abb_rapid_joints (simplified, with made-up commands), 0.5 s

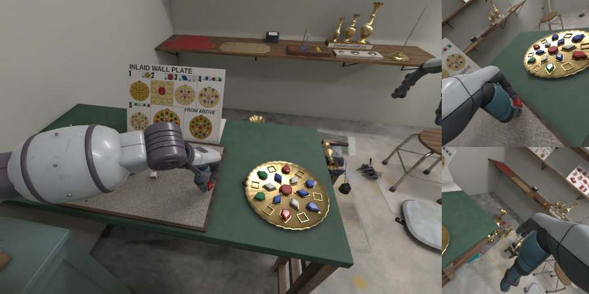R joints 56 91 -21 102 -95 64 -167, 643 -613 1140, 0 0 -100, 100 0 0, 119, tips 21 -13 152, 30 130 154, 6 130 155. L joints 96 42 -86 123 49 -65 47, 606 -11 921, -3 2 -100, -78 62 4, 5, tips 21 -41 153, 24 -77 155, 9 -55 79. Torso joints 467. Base. Camera 206 -9 1433, 74 -8 -67, -11 -99 0
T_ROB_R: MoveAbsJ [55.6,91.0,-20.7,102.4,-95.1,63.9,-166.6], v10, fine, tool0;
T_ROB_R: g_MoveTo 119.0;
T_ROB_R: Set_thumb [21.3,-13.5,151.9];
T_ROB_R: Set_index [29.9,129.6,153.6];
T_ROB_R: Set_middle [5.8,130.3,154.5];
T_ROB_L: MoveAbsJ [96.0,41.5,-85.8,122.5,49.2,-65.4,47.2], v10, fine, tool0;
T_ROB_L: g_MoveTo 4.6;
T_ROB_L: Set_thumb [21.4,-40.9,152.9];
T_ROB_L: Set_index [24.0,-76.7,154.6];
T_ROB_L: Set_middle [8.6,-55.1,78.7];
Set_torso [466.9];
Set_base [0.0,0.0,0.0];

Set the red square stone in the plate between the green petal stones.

T_ROB_R: MoveAbsJ [55.5,91.2,-20.8,102.4,-94.9,63.6,-166.6], v10, fine, tool0;
T_ROB_R: Set_thumb [21.3,-13.4,152.0];
T_ROB_L: MoveAbsJ [95.1,24.9,-85.4,115.9,40.4,-79.8,67.5], v300, fine, tool0;
T_ROB_L: g_MoveTo 0.0;
T_ROB_L: Set_thumb [22.5,-50.7,150.4];
T_ROB_L: Set_index [25.4,-66.8,151.9];
T_ROB_L: Set_middle [8.6,-54.3,79.0];
